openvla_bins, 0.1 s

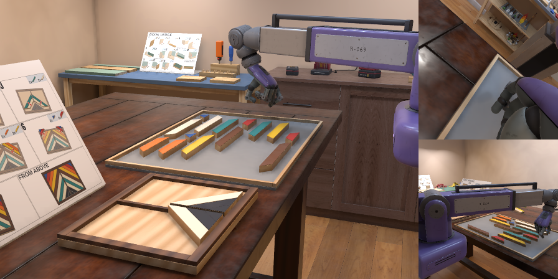R 169 -109 1648, -20 92 33, 91 30 -29, 22, tips 17 19 106, 17 77 105, 6 36 87, -9 32 78, -18 32 70. Base. Camera 392, 1 -96 -27

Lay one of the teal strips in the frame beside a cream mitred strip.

128 128 127 128 128 128 62 128 128 128 128 128 128 128 128 128 128 128 128 128 128 128 126 140 128
